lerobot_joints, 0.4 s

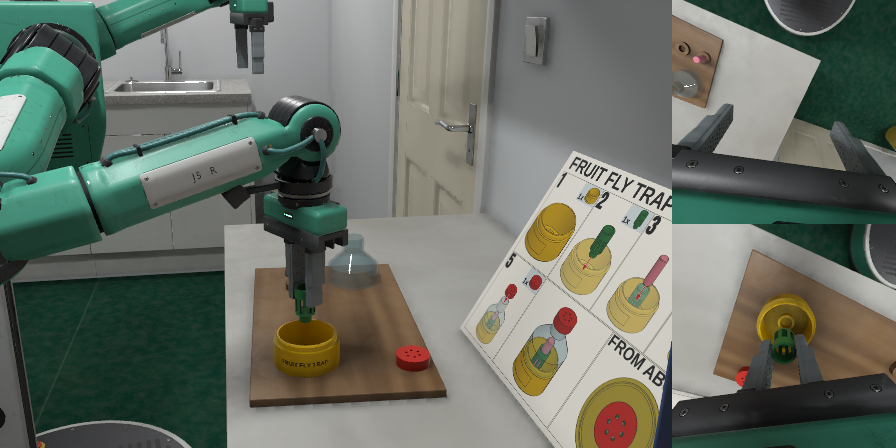R joints -39 66 50 114 75 -104 -15, 349 -613 112, 0 -1 -100, -34 94 0, 25. L joints 111 8 -81 102 -67 97 -83, 417 -82 349, 0 0 -100, 0 100 0, 110. Torso joints 651. Camera 108 -1362 461, 34 89 -31, 94 -35 0
{"right_j1.pos": -39.4, "right_j2.pos": 66.1, "right_j3.pos": 49.5, "right_j4.pos": 113.7, "right_j5.pos": 75.5, "right_j6.pos": -103.9, "right_j7.pos": -15.0, "right_grip.pos": 23, "left_j1.pos": 111.2, "left_j2.pos": 8.1, "left_j3.pos": -81.1, "left_j4.pos": 102.2, "left_j5.pos": -66.8, "left_j6.pos": 96.5, "left_j7.pos": -82.9, "left_grip.pos": 100, "t1.pos": 651.2}

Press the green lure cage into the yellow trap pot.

{"right_j1.pos": -39.7, "right_j2.pos": 65.7, "right_j3.pos": 45.6, "right_j4.pos": 113.0, "right_j5.pos": 73.9, "right_j6.pos": -100.4, "right_j7.pos": -15.0, "right_grip.pos": 13, "left_j1.pos": 111.2, "left_j2.pos": 8.1, "left_j3.pos": -81.1, "left_j4.pos": 102.2, "left_j5.pos": -66.8, "left_j6.pos": 96.5, "left_j7.pos": -82.9, "left_grip.pos": 100, "t1.pos": 651.3}
